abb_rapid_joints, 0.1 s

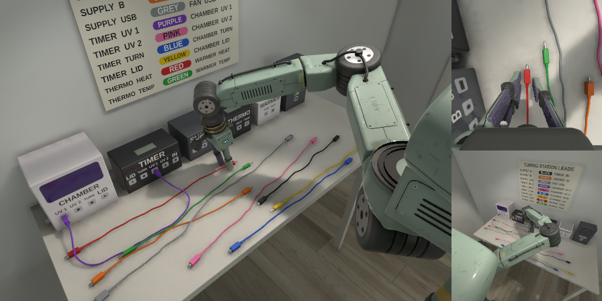R joints 50 105 -101 104 97 -87 151, 717 -43 22, -3 -21 -98, -99 14 0, 22. Torso joints 593. Base. Camera 156 394 647, 61 -48 -63, -63 -77 -3
MoveAbsJ [49.8,105.4,-100.7,104.1,96.5,-86.7,150.6], vmax, fine, tool0;
g_MoveTo 21.8;
Set_torso [592.7];
Set_base [0.0,0.0,0.0];

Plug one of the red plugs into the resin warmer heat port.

MoveAbsJ [49.8,105.2,-101.0,104.1,96.3,-86.5,150.6], vmax, fine, tool0;
g_MoveTo 0.0;
Set_base [0.2,0.0,0.0];
